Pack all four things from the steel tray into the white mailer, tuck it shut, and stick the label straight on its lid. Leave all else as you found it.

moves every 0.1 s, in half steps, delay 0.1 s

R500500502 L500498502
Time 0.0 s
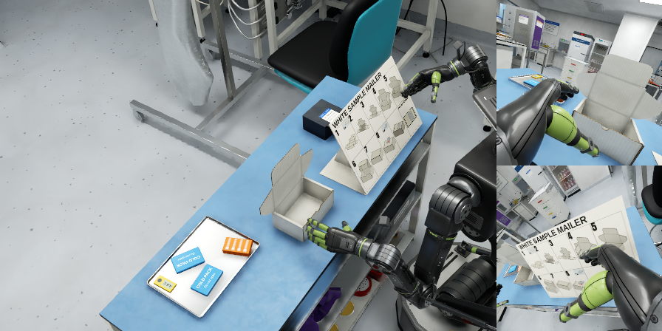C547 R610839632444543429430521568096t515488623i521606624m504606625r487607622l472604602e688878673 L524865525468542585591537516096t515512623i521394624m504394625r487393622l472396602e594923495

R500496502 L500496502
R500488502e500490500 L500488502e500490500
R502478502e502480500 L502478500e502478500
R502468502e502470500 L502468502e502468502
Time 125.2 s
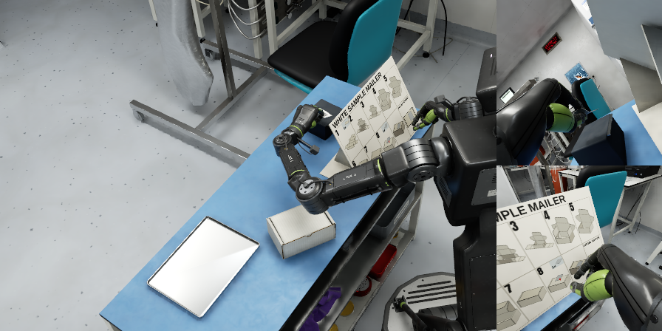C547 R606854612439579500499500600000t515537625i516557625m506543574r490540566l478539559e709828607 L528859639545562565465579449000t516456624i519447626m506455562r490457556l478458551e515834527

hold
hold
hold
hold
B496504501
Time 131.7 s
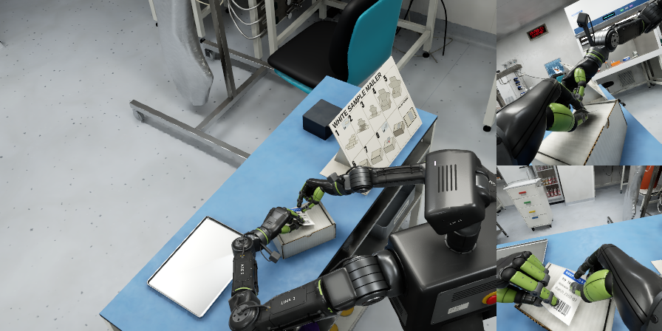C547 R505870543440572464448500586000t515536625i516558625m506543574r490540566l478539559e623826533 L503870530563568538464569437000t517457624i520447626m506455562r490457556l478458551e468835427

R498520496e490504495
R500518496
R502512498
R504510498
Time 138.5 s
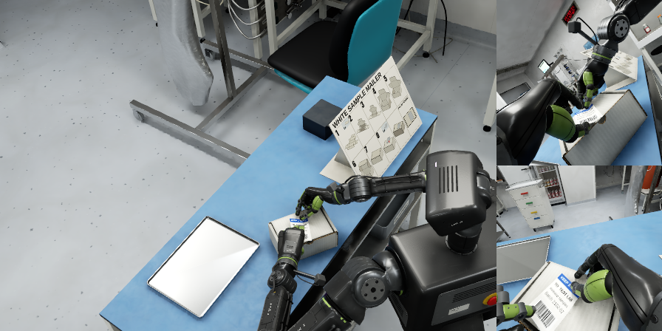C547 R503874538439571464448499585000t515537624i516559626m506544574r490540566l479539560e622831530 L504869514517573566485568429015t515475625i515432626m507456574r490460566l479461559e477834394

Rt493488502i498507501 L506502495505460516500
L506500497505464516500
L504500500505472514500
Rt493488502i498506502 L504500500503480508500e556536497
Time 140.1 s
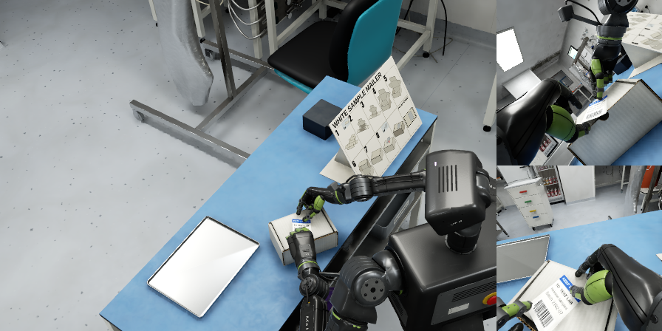C547 R505873538440571464448500586008t513530625i515563626m506544574r490540566l479539560e623830531 L503869513479569569501571430015t515475625i515432626m507456574r490460566l479461559e504855388

R516502497t496501499i501496499
R512502499t497501499
Rt497501499
Rt498502500
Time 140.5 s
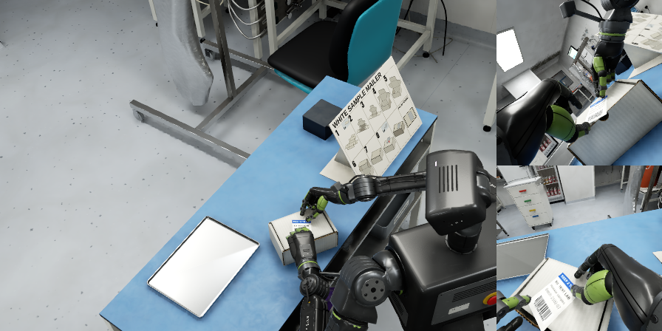C547 R507873537440572464448500586004t512532624i516559626m506544574r490540566l479539560e626831531 L503869513479569569501571430015t515475625i515432626m507456574r490460566l479461559e504855388

R504502500
Rt499500500i500502500
R504498500t499490500i499510500 L490492495
R504490500t500488499i499510500 L473482488
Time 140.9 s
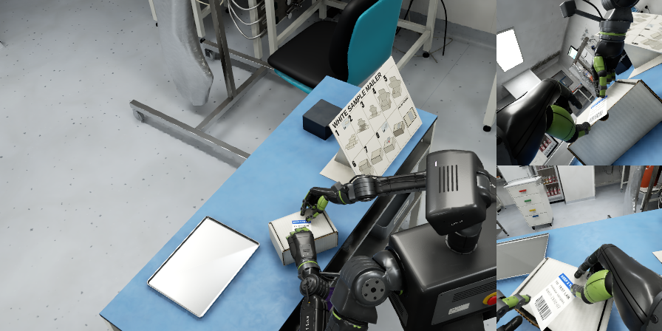C547 R507874537440572464448500586004t513533625i516559625m506544574r490540566l479539560e626831531 L503869513479569569501571430015t515475625i515432626m507456574r490460566l479461559e504855388

R501486490502508498500t500488499 L462474483
R498486480502518496500t502497500e489514491 L460472481
R497490470501528494500t502502500e480522484 L458472482
R497494468501532494500 L460472483
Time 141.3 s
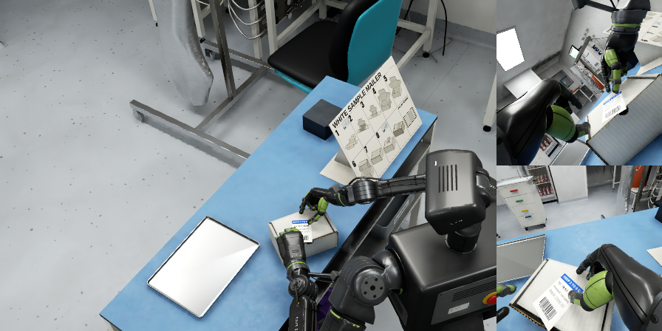C547 R507872535439573470456501590020t514521624i515569625m506544574r490540566l479539560e625832531 L494864510480569569501571430015t515475625i515432626m507456574r490460566l479461559e498849384

R497498468501534494500t501502500 L471478489
R495498470501532494500
R495496468501532494500 L500496498
R497498468503534492500
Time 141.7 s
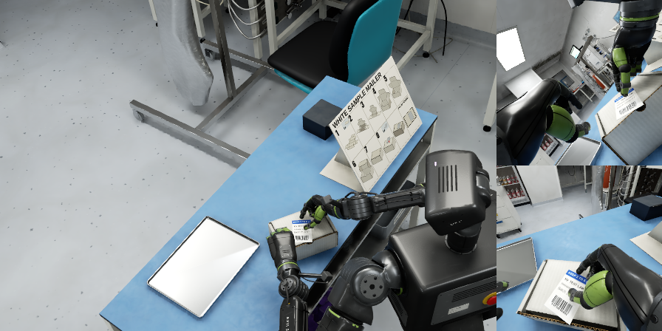C547 R506871530437576484477501597017t515524624i515569625m506544574r490540566l479539560e619838525 L489861508480569569501571430015t515475625i515432626m507456574r490460566l479461559e494843382

R498500472503528494500
R498504480502518496500
R501504492
hold
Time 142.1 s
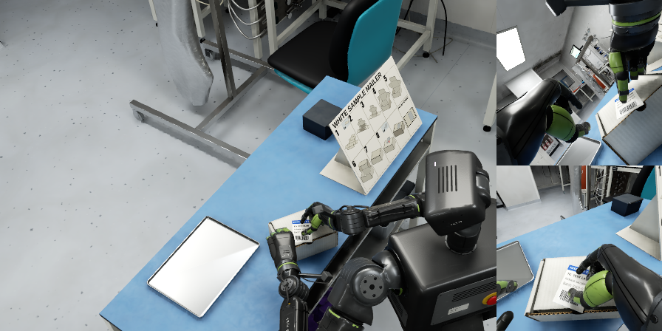C547 R505871525438579499497500600017t515524624i515569625m506544574r490540566l479539560e611841520 L489861508479569569501571430015t515475625i515432626m507456574r490460566l479461559e494843382

R502500500
R502498498500500500500
R502498498
hold
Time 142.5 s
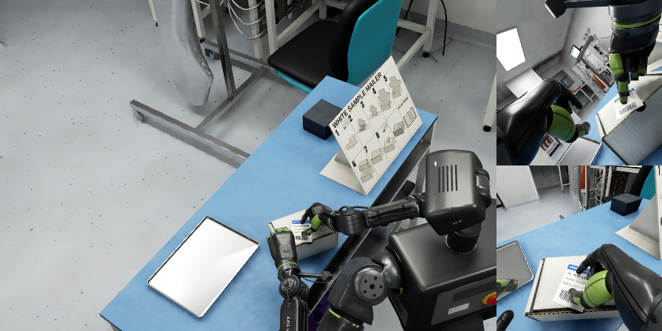C547 R505871525438579499497500600017t515524624i515569625m506544574r490540566l479539560e610841519 L489861508479569569501571430015t515475625i515432626m507456574r490460566l479461559e494843382

hold
hold
L504498498
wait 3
R502504500e496496502
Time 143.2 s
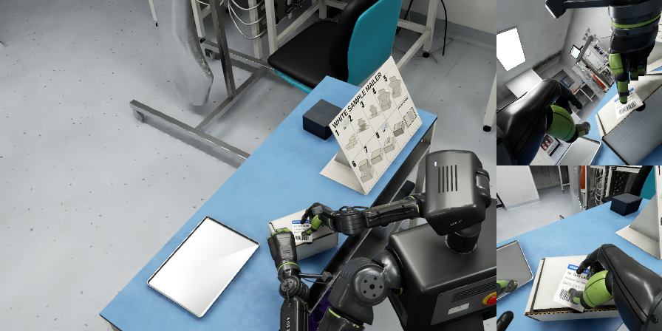C547 R505872525438579499497500600017t515524624i515569625m506544574r490540566l479539560e610841519 L489861508479569569501571430015t515475625i515432626m507456574r490460566l479461559e495843382

R502510498502500500500
R502512500
R502508498
R502508498
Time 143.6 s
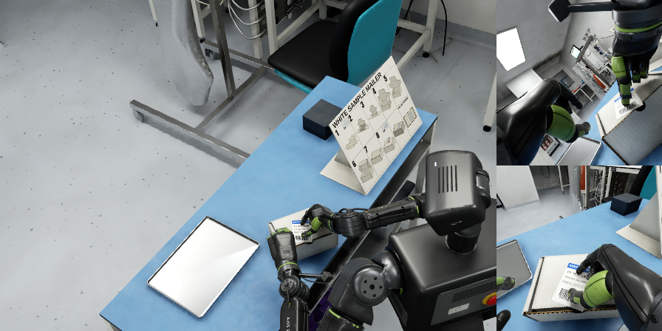C547 R505873525438579500497499600017t515524624i515568625m506544574r490540566l479539560e610841519 L489861508479569569501571430015t515475625i515432626m507456574r490460566l479461559e494843382

R502506498500500500500i499501500
hold
hold
R502506498504500500500i499502500
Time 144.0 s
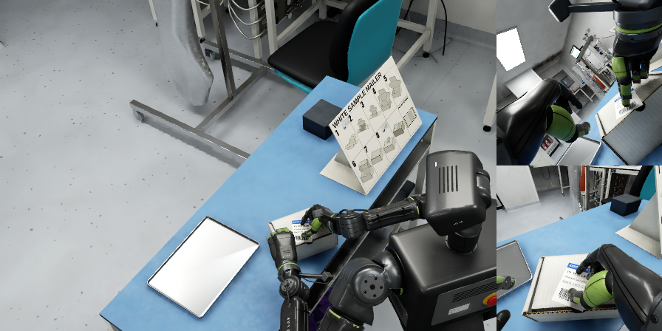C547 R505873525438578500498498600017t515524624i515568625m506544574r490540566l479539560e610841519 L489861508479569569501571430015t515475625i515432626m507456574r490460566l479461559e494843382

R502504498508500499500
R502504500506498499500
R502504502
R502504504500494500500i500499500
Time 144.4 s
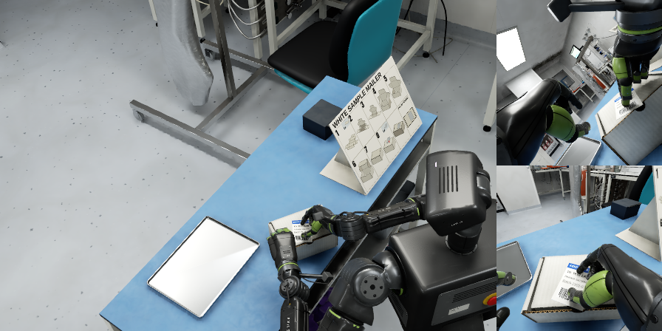C547 R505873525438578503497494600018t516524624i515570625m506544574r490540566l479539560e610841519 L489861507479569569501571430015t515475625i515432626m507456574r490460566l479461559e494843382

R501504506500490498500
R501502510500488498500t499505499i501495499m500500499r500500499l500500499
R501502512502486500500t499510498i501492498m500500497r500500497l500500497
R501502514502484500500t499510498i501492498m500500497l501500497
